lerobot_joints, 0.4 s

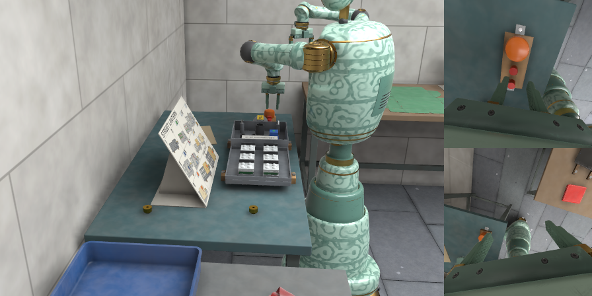R joints 125 71 -111 105 -118 116 -156, 419 -398 309, 1 0 -100, -50 -87 -1, 110. L joints 93 -2 -112 87 113 -81 49, 390 -63 95, -1 0 -100, -89 -45 1, 38. Torso joints 400. Base. Camera -667 1864 792, 53 -75 -39, -82 -58 0
{"right_j1.pos": 125.2, "right_j2.pos": 71.4, "right_j3.pos": -111.4, "right_j4.pos": 105.3, "right_j5.pos": -117.7, "right_j6.pos": 116.3, "right_j7.pos": -156.3, "right_grip.pos": 100, "left_j1.pos": 92.6, "left_j2.pos": -2.1, "left_j3.pos": -111.8, "left_j4.pos": 86.5, "left_j5.pos": 113.2, "left_j6.pos": -80.9, "left_j7.pos": 49.0, "left_grip.pos": 34, "t1.pos": 399.8, "forward.pos": 0.0, "left.pos": 0.0, "turn_left.pos": 0.0}

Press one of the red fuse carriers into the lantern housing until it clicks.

{"right_j1.pos": 125.2, "right_j2.pos": 71.4, "right_j3.pos": -111.4, "right_j4.pos": 105.2, "right_j5.pos": -117.7, "right_j6.pos": 116.3, "right_j7.pos": -156.3, "right_grip.pos": 100, "left_j1.pos": 90.8, "left_j2.pos": -2.0, "left_j3.pos": -112.3, "left_j4.pos": 83.3, "left_j5.pos": 111.7, "left_j6.pos": -79.6, "left_j7.pos": 48.8, "left_grip.pos": 34, "t1.pos": 399.9, "forward.pos": -0.1, "left.pos": 0.2, "turn_left.pos": 0.0}
